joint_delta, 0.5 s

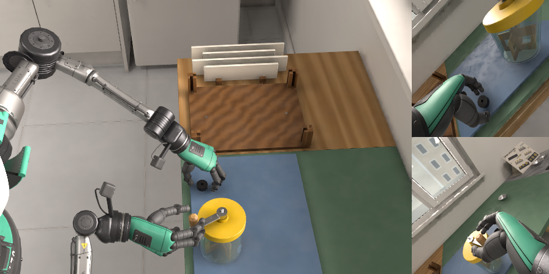R joints 42 3 -70 115 -41 -95 142, 479 117 192, 77 57 -29, 59 -81 -2, 35, tips 15 22 124, 24 71 125, 6 72 125, -10 40 66, -21 39 60. L joints 110 80 -121 111 66 -34 29, 513 328 29, 0 -1 -100, -97 25 -1, 47, tips 15 -16 124, 24 -78 125, 6 -78 126, -10 -40 66, -22 -39 60. Torso joints 193. Base. Camera 469 -512 1146, 4 67 -74, 100 -7 -1

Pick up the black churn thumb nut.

R500500500500500500500501t500500500i500500500m500500500r500500500l500500500 L499499500499504501495483t500492500i500509500m500511500l500500500 B500500500
